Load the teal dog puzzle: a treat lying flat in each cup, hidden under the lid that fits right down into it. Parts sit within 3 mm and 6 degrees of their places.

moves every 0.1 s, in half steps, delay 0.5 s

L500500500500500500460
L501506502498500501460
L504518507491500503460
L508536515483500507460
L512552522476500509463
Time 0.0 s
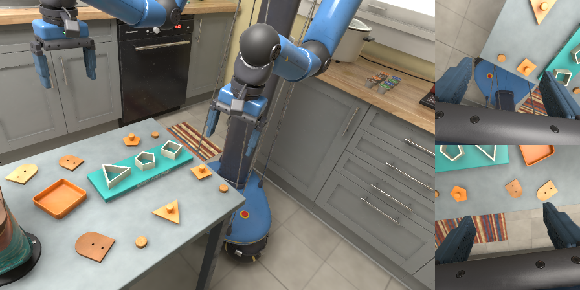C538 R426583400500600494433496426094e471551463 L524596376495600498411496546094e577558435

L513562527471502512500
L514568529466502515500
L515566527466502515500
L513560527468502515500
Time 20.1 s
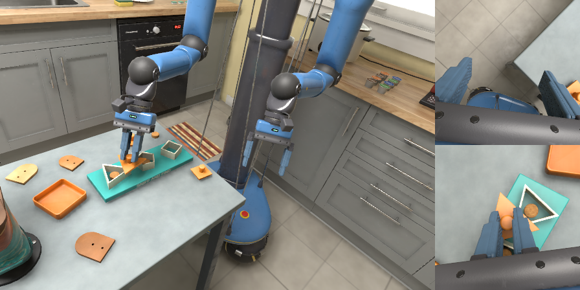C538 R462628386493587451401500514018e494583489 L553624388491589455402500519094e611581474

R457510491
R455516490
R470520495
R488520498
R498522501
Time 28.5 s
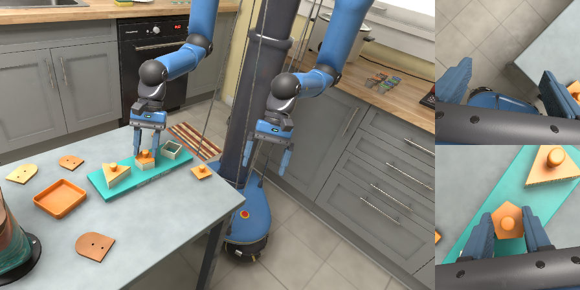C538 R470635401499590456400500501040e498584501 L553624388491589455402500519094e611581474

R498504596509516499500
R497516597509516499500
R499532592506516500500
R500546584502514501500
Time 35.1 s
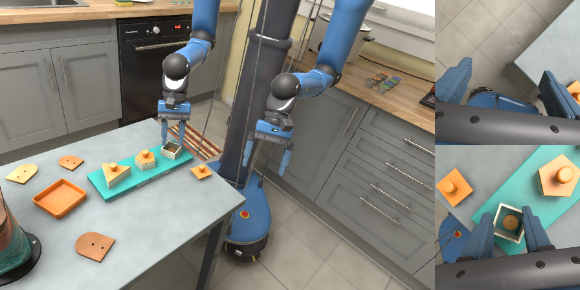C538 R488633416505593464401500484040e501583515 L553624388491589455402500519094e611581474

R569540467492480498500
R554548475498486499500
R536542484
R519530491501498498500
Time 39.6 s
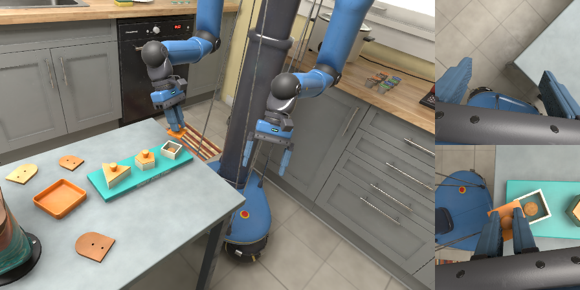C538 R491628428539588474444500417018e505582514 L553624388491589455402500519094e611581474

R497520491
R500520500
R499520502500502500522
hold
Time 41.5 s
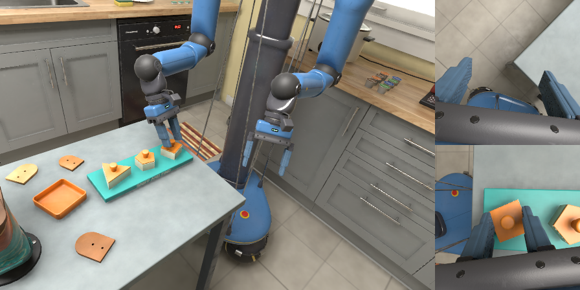C538 R488633418539588473443500418040e501584505 L553624388491589455402500519094e611581474

R511472566
R508480550
R507488533
R504496516
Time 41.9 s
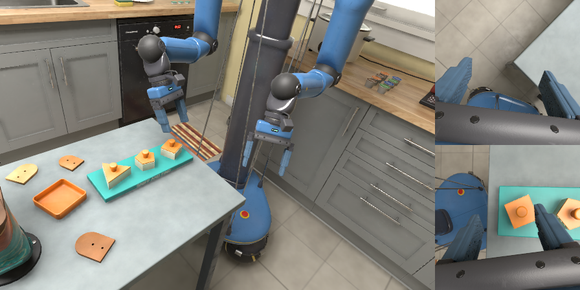C538 R489621426538588473443500418079e503583510 L553624388491589455402500519094e611581474

hold
R500500500
hold
hold
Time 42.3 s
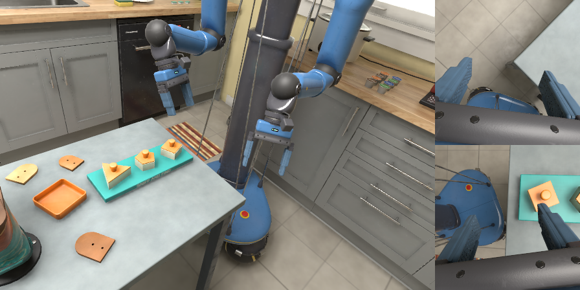C538 R491616439539588473443500418080e510581520 L553624388491589455402500519094e611581474

hold
hold
hold
hold
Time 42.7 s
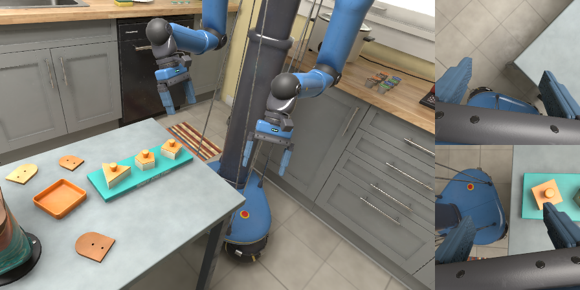C538 R492615440539588474444500417094e512580521 L553624388491589455402500519094e611581474

hold
hold
hold
hold
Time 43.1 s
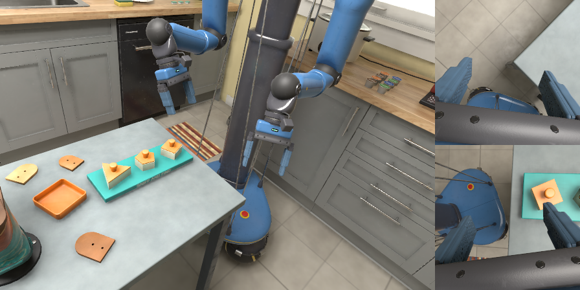C538 R492615440539588474444500417094e512580521 L553624388491589455402500519094e611581474

hold
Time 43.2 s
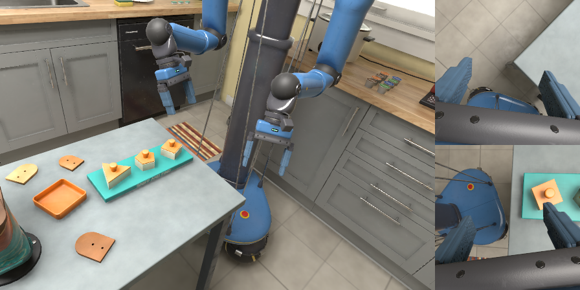C538 R492615440539588474444500417094e512580521 L553624388491589455402500519094e611581474

hold
hold
hold
hold
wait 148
done
